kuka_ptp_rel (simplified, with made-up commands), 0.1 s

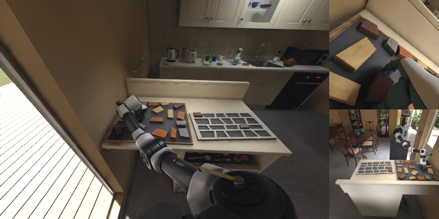R joints 52 0 52 -26 -76 46, 677 -300 912, 0 1 -100, 70 -71 0, 84, tips 15 -3 124, 24 96 126, 7 96 126, -10 40 66, -22 39 60. Torso joints 348. Base. Head -38 36. Camera 80 -57 1463, 62 -50 -61, -61 -79 2

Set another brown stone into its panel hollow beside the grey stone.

GRIP(80.4)
SET_thumb({thumb_x -0.1, thumb_y 5.6, thumb_z 0.0})
SET_index({index_x 0.0, index_y -5.6, index_z 0.0})
SET_middle({middle_x 0.0, middle_y -6.1, middle_z 0.0})
